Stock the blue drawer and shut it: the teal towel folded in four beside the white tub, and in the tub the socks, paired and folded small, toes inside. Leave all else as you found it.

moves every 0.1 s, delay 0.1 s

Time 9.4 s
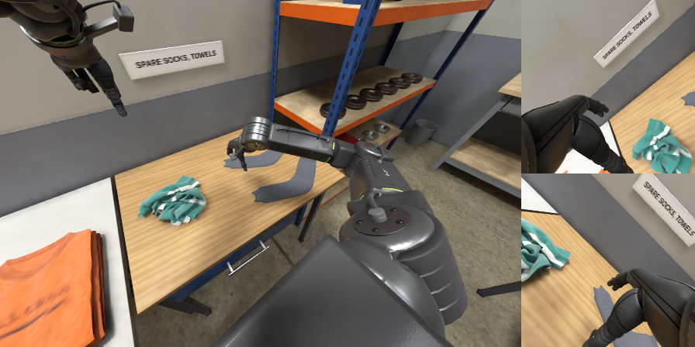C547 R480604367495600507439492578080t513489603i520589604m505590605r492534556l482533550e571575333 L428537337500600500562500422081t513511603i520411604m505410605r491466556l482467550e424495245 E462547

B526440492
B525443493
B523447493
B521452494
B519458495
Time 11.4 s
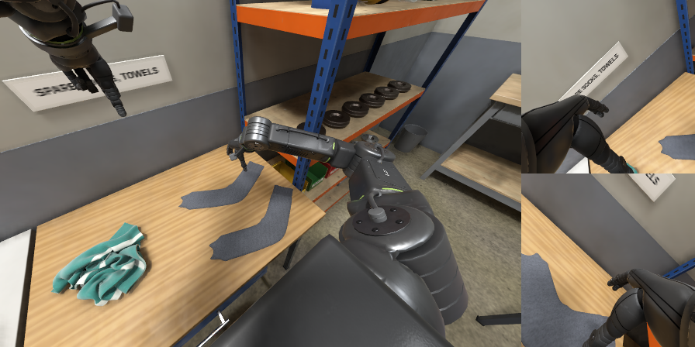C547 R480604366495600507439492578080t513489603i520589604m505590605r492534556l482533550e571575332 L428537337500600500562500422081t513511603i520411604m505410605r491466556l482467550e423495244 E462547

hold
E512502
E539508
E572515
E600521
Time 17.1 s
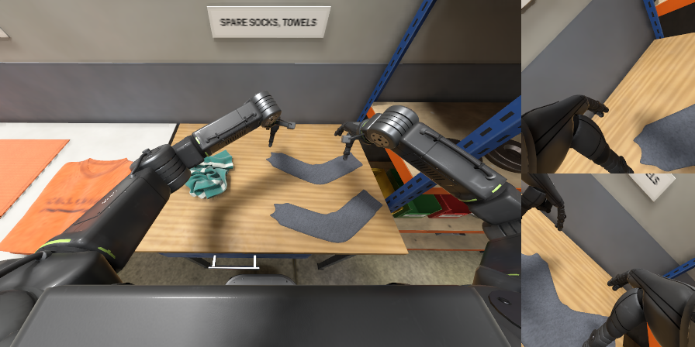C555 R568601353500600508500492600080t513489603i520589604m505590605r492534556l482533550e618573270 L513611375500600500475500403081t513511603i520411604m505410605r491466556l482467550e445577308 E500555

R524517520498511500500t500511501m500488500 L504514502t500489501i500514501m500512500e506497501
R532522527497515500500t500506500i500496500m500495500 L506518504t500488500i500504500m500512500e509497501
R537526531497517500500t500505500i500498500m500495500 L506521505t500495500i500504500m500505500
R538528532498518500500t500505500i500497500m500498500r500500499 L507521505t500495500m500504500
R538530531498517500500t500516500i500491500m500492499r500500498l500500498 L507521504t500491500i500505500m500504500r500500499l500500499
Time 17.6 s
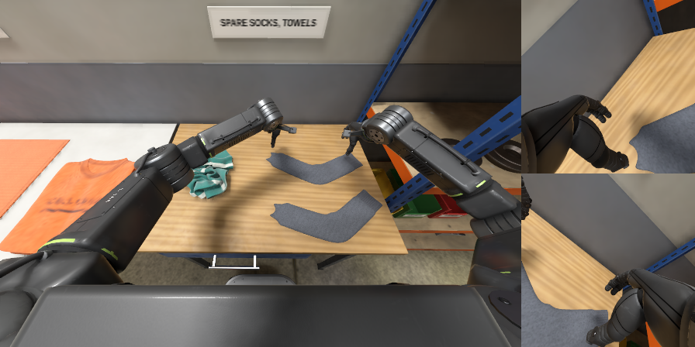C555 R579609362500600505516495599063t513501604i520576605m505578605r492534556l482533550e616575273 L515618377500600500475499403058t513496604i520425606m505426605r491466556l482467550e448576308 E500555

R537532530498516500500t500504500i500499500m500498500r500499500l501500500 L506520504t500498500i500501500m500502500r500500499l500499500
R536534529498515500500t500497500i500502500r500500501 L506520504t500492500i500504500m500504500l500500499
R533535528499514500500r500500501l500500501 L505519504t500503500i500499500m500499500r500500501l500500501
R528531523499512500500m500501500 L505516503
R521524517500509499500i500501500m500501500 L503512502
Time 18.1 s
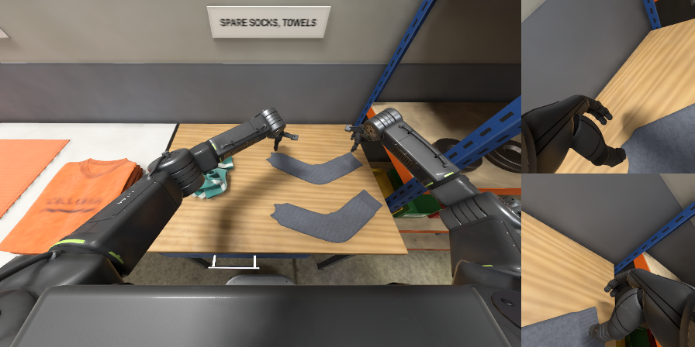C555 R595623375499600500539500592056t513505605i520574605m505574605r492534556l482533550e608580281 L518627379500600499475499403047t513489605i520430606m505430605r491466555l482467550e454579307 E500555

R512514509 L502506500
R505506504
hold
hold
hold
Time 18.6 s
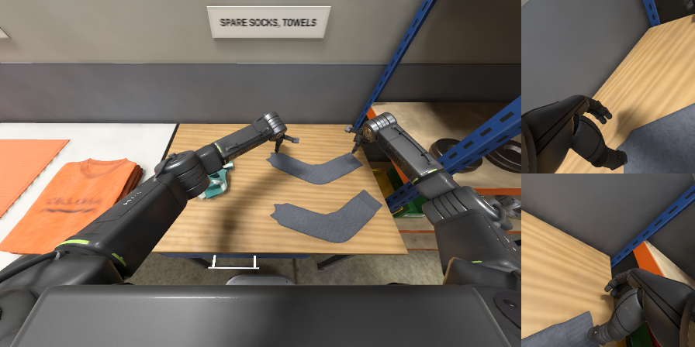C555 R600630380500600500546500589058t513504605i520575605m505575605r492534556l482533550e604582284 L519630380500600500475500403053t513493605i520428606m505428605r491466556l482467551e457579306 E500555

R499500499 L499501499
R499509498 L499510499
R499520497 L498520498
R500527496 L498528498501500500500
R500529496500501500500 L498528498
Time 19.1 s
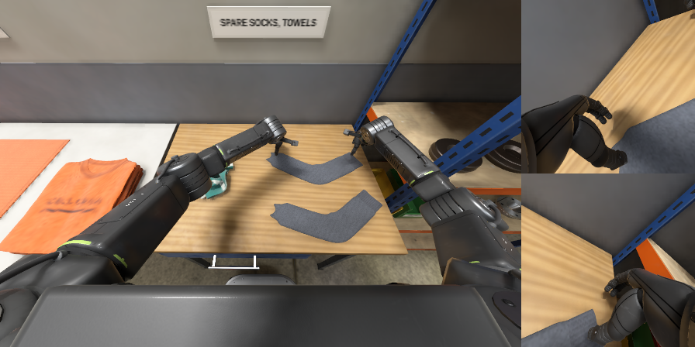C555 R600635380500600500546500589058t513504605i520575605m505575605r492534556l482533550e603583284 L519635380500600500475500403053t513493605i520428606m505428605r491466556l482467551e458581306 E500555

R500522496 L498522498
R499513497 L499512498
R499508497 L498509498
R499507499 L499507499
R500505500 L499505500
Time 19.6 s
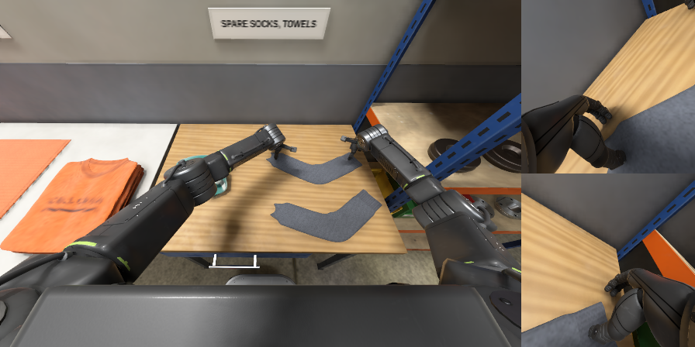C555 R601641380500600500547500588056t513506604i520575605m505575605r492534556l482533550e601586286 L520640381500600500475500403052t512492604i520428606m505428605r491466556l482467551e461583306 E500555

Rt500502500i500498500m500497500 L499504500t501497500i500502500m500503500
R499504499t500508500i500492500m500492500 L498504499t501491500i500508500m500508500
R499504497t500512500i500489500m500488500 L498503498t501488500i500511500m500512500
R498504496t501512500i500489500m500488500 L498503498t501488501i500511500m500512500
R499503497t501512500i500488500m500488500 L498503498t501501500i500513500m500512500
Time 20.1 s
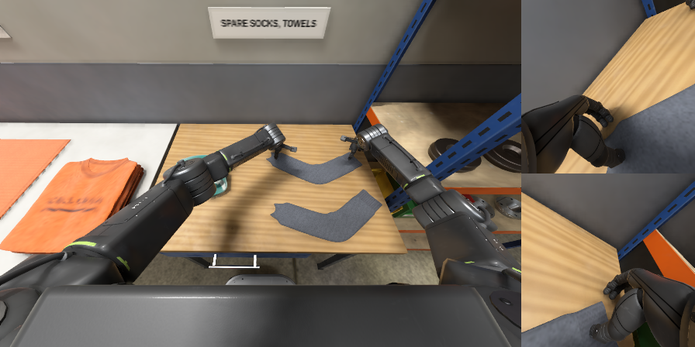C555 R601640380500600500547500588045t512508604i520566606m505566605r492534556l482533550e601586285 L520640380500600500475500403039t512488604i520436606m505437605r491466556l482467551e461583305 E500555

R499503497t501499500i500488500m500488500 L498504498i500513500m500512500
Ri500487500m500488500 L498504498t501495499i500502499m500502499r500500499l500500499
R499504497t501506499i500498499m500499499 L498503497t501486498i499503498m500503498r500500498l500500498
R498503496t501518498i499495498m500497498r500500498l501500498 L498503496t502476496i499506497m500506497r500500497l501500498
R498503495t502526495i498493497m500493496 L498503496t502475494i499509497m500509497l501500498
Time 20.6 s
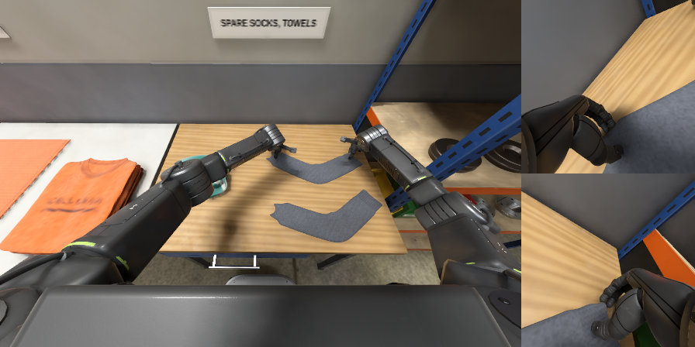C555 R600640378500600500547500588027t512513604i520552605m505553605r492534556l482533550e602586284 L519640379500600500475500403021t512481604i519447604m505447604r491466555l482467549e459584305 E500555

R498503497t502525494i499491497r500500497 L498503497t502482495i499508498r500500498l501500498
R498502497t502517495i499492498m499492498l501500498 Lt501490497i499506499m499506498r500500498l501500498
R498501497t501509497i500494498m499494498r500500498 L498502497t501490497i499507499r500500498l500500498
R498501496t501509497i499493498r500500498l500500498 L498502496i499507498m499506498r500500498l500500498
R498502496t501510497i499492498m500495499r500500498l500500498 L498503495t501488496i499509498m500507498r500500498l500500498
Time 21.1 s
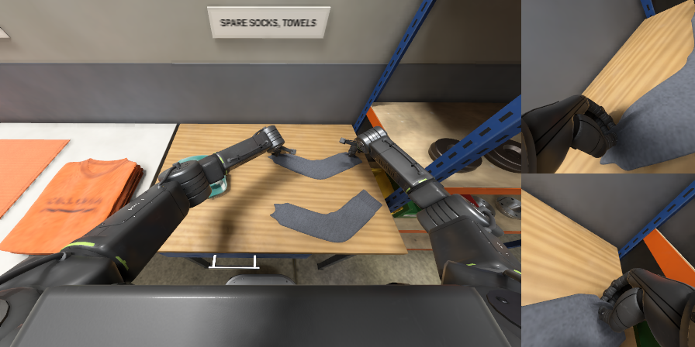C555 R599641377500600500547500588000t514533601i519546603m504544602r492534552l483533547e603586282 L519641378500600501475501403001t513466602i519453604m504454603r492466551l482467546e457585304 E500555

R498503495t501511496m500494498r500500498 L498503495t502488495i499510497m500508498r500500498
R498503495t501512496i498490497m500494498r500500498l500500498 L498503495t502487495m500508497r500499498l500499498
R497504495t501513495i498489496m500493497r500500498 L498504495i498511496m500508497r500499498
Ri498489496m500493498r500501498l500501498 L498504496t501488496i498510497
R497504495t500511496i498490497m500494498 L498504496t501490496i499509497m500506497r500499499l500499499
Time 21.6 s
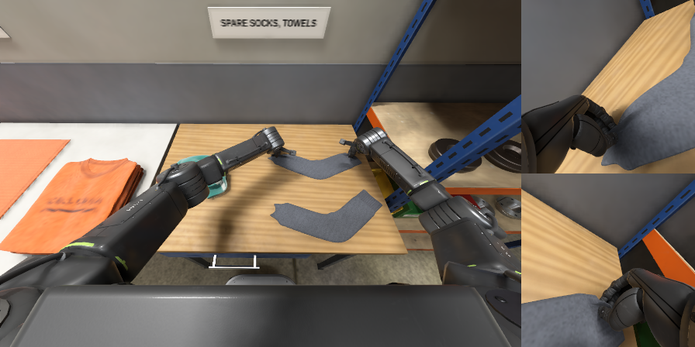C555 R599641376500600501547499588000t514533602i519546605m505543603r492534549l482533544e604587281 L519640377500600501475501403000t514467602i519453605m505456604r492466548l482466544e456585304 E500555

R497504495t500509497i498491497m500495498 L497504496t500492497i499508497m500505498
R497504495t499507498i499492498m499497499r500501499l500501499 L497504495t500495499i499507498m500504499
R498504495t500508498m499497499 Lt500494499r500499499
R498503496t500515495i498489496m499493497l500501500 L498503496t501487495i498510496m499507496r500499500
Rt501517493i497488495m499492496r499501499 Lt501483493i498512495m499510495
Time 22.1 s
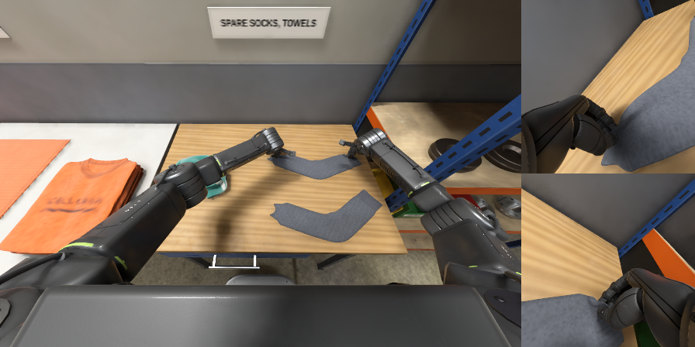C555 R598640375500600501547499588000t514531603i520544605m505542604r492535548l482535543e604587281 L518640376500600501475501403000t514468603i520454605m505456605r492465548l482465543e455586304 E500555

Rt501518493i497487495m499491496 Lt501482492
Li497512495r499499499
Rt501518492
Rt501518492
Rm502494497 Li497513495m499510495
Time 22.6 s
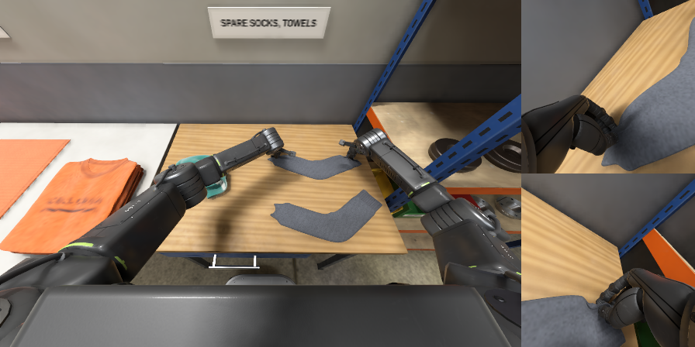C555 R598640375500600501547499588000t514533603i523541605m502539603r491536547l482535543e604587280 L518640375500600501475501403000t514467603i519454605m506456605r491464547l482465543e454586304 E500555

Li498513495
R499499497 L497500498
R497492495m501493496 L496492495t501481492i498513495
R496480490 L495480490t501481492m497511495
R494465485 L494466483501501500500t501480492
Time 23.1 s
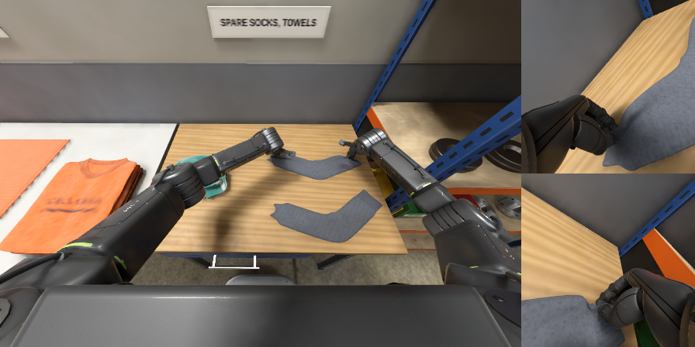C555 R598639373500600500547500588000t513534603i523541605m503539603r491536547l482535543e605587279 L517639374500600501475500403000t514468603i521455606m507456605r491463547l482465543e453586303 E500555

R493455478501500499500 L493456475502502499500i496513495
R493451472503500499500 L493452467503503499500t501479491m497511494e467488505
R494451467504499498500t502518493i494490496m502493497 L494451461503505498500e464481507
R494452463504499498500 L495451455504506498500t502478491i498514494e462471509
R494452460504499497500t502519492 L495453449504507498500m501511494e465462511
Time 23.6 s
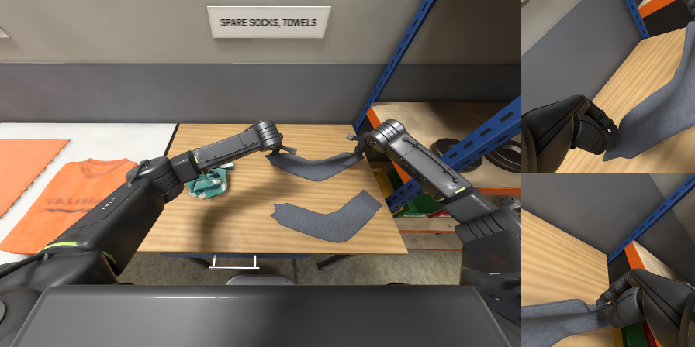C555 R595621363502600504546495588000t513534603i521541605m503538603r491536547l482535543e614581272 L516621362502600505471506404000t512468604i519455606m503458605r491463547l482465543e440583305 E500555

R495454458504499497500i496488495m501493496e526466473 L496455446504508499500e469454511
R497459455504497498500m501492495e527458469 L498461443503509499500i494509496m501511494e476451510
R501468452501495499500e526452463 L501469440502510499500t502479491e484449510
R504479448499492500500t502520491i496487494 L504479437500511500500i495510496e493450509
R508489445496489501500m498490495 L507488434499512501500i497513495e502451509
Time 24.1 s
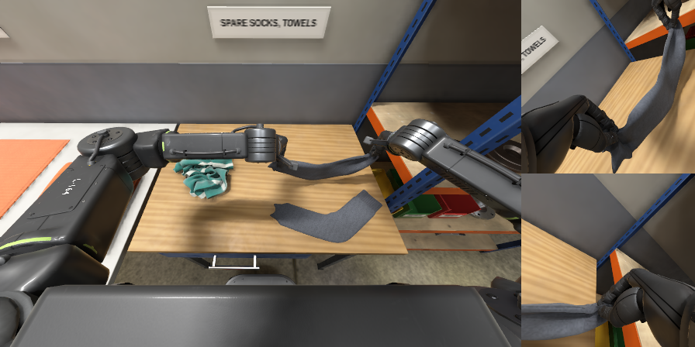C555 R595605347505599510543488589000t513533604i520541605m506539604r491536547l482535543e625566259 L516605342505599512461513409000t513466604i520457606m506458605r491463547l482465543e428565309 E500555

R510495443494487502500 L510495432498513501500t502479490e513455508
R511498442493486502500 L511499431497513502500t501478490i495513494m497513493e523455507
R511500443494486502500t502521491 L511501431497513502500e529454507
R511502443494486502500 L511503433497513502500e537454505
R511503445495489503500 L510505437497511501500e545458501
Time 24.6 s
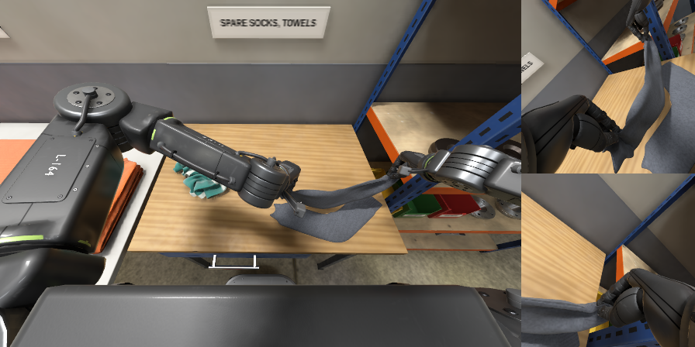C555 R599602324503600505526495596000t513533604i521541605m505538605r491536547l482535543e630536238 L520602314506599510445511417000t514467604i522459605m506458606r491463547l482465543e433546313 E500555

R510505448496492502500m499490494 L509507442498508501500e549464499
R508506455497495502500 L507508451498505501500e548471496
R506506464498497501500 L505507463e542477494
R502507479 L501508479499500501500e529485495
R499509496500500500500 L499509496500497501500e515496498
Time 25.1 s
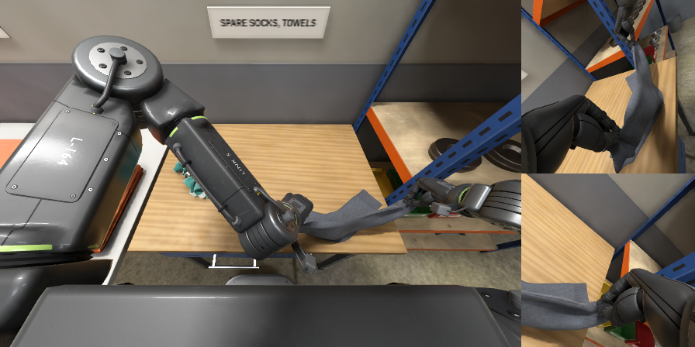C555 R603605304500600500515500599000t513533604i521541605m504538605r491536547l482535543e623517224 L525605291506600506436509424000t513467604i521459605m505458606r491463547l482465543e453531313 E500555

R496514511501502500500 L496515511500493500500e503506502
R495521522502503499500 L495521523500490500500e498514503
R494527528503504499500 L494527529499488500500e495519504
R493531530503504499500 L494531530499488501500e496522504
R493533529503504499500 L493534529499488501500e496524504
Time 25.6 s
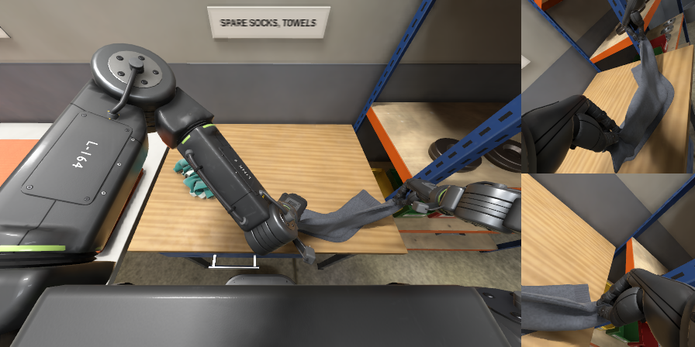C555 R602613309500600502518498598000t513533604i521541605m504538605r491536547l482535543e627527228 L523613297505600506445508417000t513467604i521459605m505458606r491463547l482465543e455533313 E500555

R493536528503504499500 L494536528499488501500e498528503
R494537526502504499500 L494537526499487501500e496535503
R495536524500504500500 L494536524498487501500
R495535521498503500500 L495535521497486501500
R495534519496503501500 L495535519495485502500e503527499
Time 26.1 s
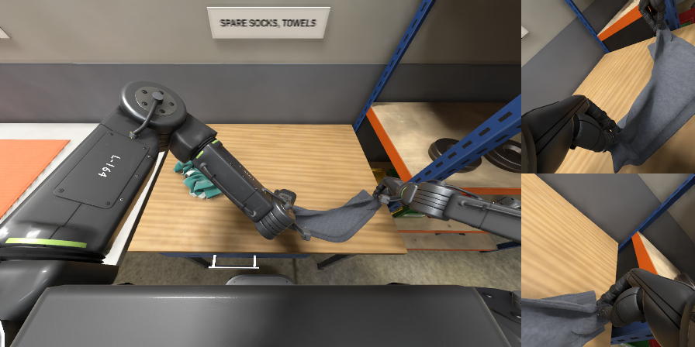C555 R600629321500600504523496597000t513533604i521541605m504538605r491536547l482535543e630547241 L521629308502600504462504408000t513467604i521459605m505458606r491463547l482465543e453546314 E500555

R496527514496503501500 L497528513496487502500t502477490e505520499
R498516508 L498516507e505510499
Le503506499
L499501500500499500500
L499500499
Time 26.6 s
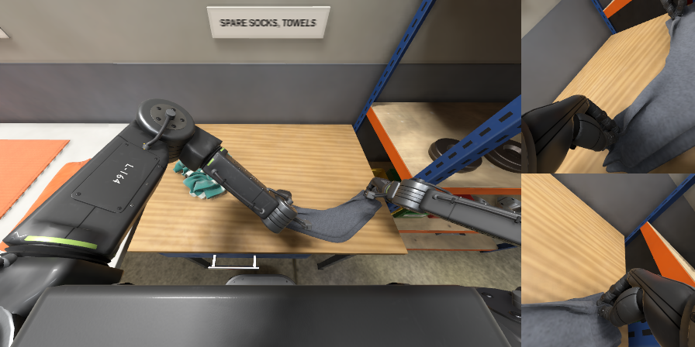C555 R599638326499600499526501596000t513533604i521541605m504538605r491536547l482535543e629557248 L520638313500600499475499403000t513466605i521459605m505458606r491463547l482465543e454554314 E500555

R499499499
Lm498513493
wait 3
L500500500
hold
hold
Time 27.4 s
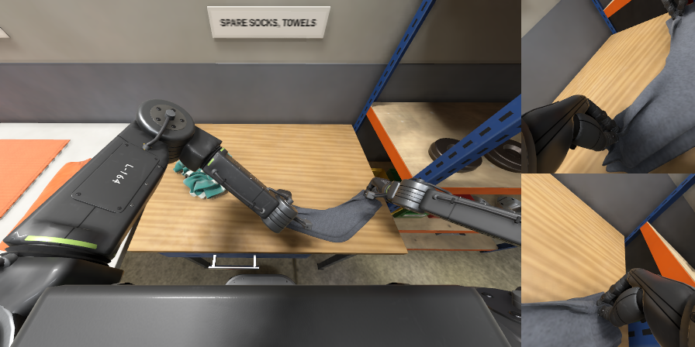C555 R599638326499600499526501596000t513533604i521541605m504538605r491536547l482535543e629557248 L520638313499600499475499403000t514467605i521459605m506459606r491463547l482465543e454554314 E500555

L499499499
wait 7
Rt501513494i497495497m500498497r500500501l500500501 Lt501485493i497505497m498506495r500500501l500500501
Rt500499499i500507500m501511500r500499503l501498504 Lt500501498i499494500m499493498r500502505l500501502
Rt499488501i500515501m501516501r500498507l500499504 Lt499512500i499485501m500485499l501502506
Rt499485501i501516500m501518501r500499504l500499503 Lt499515501i500484501m501483500r500502506l501501504
Ri499513500m500513501 Li499486500
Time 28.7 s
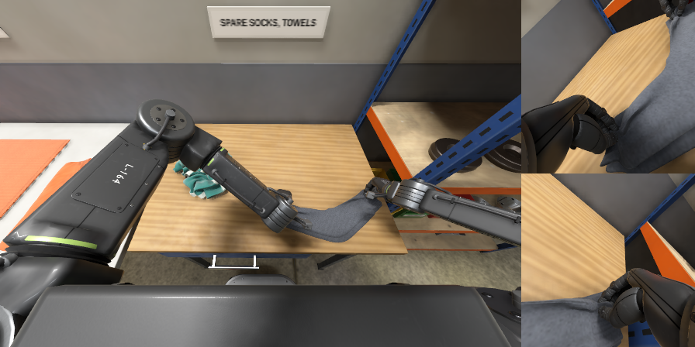C555 R599638326499600499526501596003t513531603i521547605m505547605r491535550l482534546e629557248 L520638313499600499475499403003t513468603i521453605m505453604r491465551l482466545e454554314 E500555

Rt500495500i499506499m500507500r500500502l500500501 Lt500506500i499494499m500495500l500500501
Ri499501500m500502500l500500501 Lt500501500r500500502l500500501
Ll500500501
Rr500500502l501500501 Ll500500501
R499497499t500497500i500503500m500502500 L499498500t500503500i500498500m500498500
R500488501t500496500i500504500m500504500 L498489501t500504500i500496501m500496501
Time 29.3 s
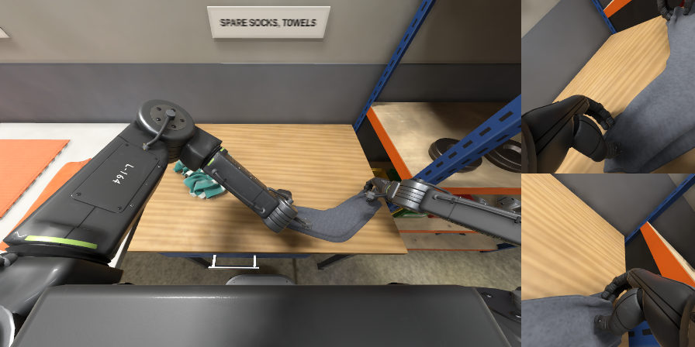C555 R599638326499600499526501596026t513520604i520558605m505559605r491534555l481534548e629557248 L520638313499600499475499403027t512480605i520441605m506441605r491466555l482467549e454554314 E500555

R501478502t500497500i500503500m500502500l500500501 L495478503t500503500i500498501m500498501l501500501e492481502
R499473501500497500500t500493500i500506500m500506500 L487472504501504499500t500507500i500493500m500493500
R495473497501494499500t500491500i500509500m500509500 L478471505502509498500t500511500i500489500m500489500
R491476492501490499500l500499501 L468473506503514498500t500513500i500487500m500487500
R487478487502488500500 L460475506503518497500m500491500e438482493
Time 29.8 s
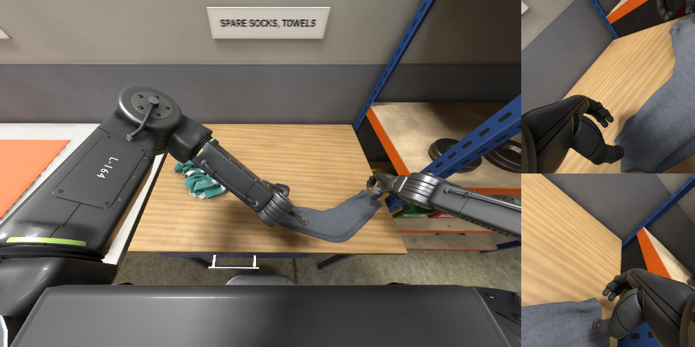C555 R599631326500600500524500597041t512513604i520566605m506566605r491534556l482534549e630553246 L517630315501600500471501404042t512488605i520433606m506433606r491466556l482467550e448547315 E500555

R484481483502485500500 L453477506504522497500
R481483481502483500500 L447478505504525496500e415484476
R480484479502482500500 L444478505505527496500e407491463
R479485478502481500500 L442479505505528496500e406498450
R479486477501481500500 L441480505505528496500e412498440
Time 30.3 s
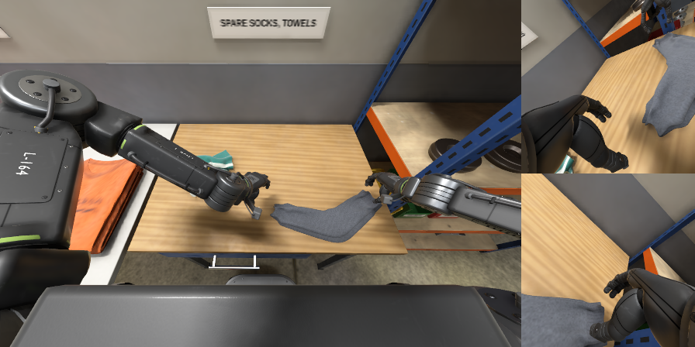C555 R593623321500600502504498600050t512508604i520571605m506571605r491534556l482533550e630545240 L500621318506600505445507417060t512497605i520424606m506424606r491466556l482467550e416539307 E500555

R479486478501482500500 L442480505505528496500e431490439
R483488481501484500500 L451482505505524496500e452481449
R487491485501488501500 L463485504504518496500e473477464
R493495491501492501500 L478490503502511498500e489482481
Le497489493
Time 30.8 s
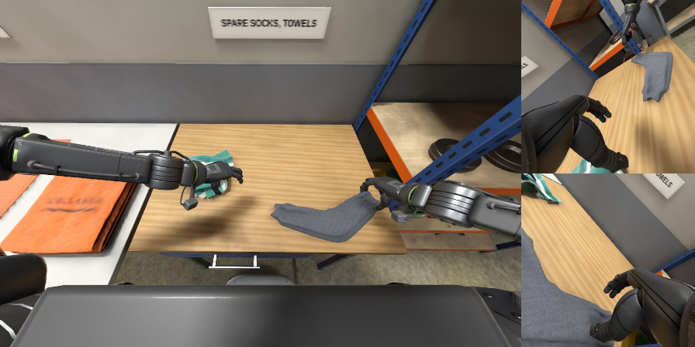C555 R585617312500600505477495597050t512508604i520571605m506571605r491534556l482533550e630537235 L476612320514599509417517448061t512497605i520424606m506424606r491466556l482467550e389535285 E500555

R499499498500499500500
hold
R499499499
L499500499
hold
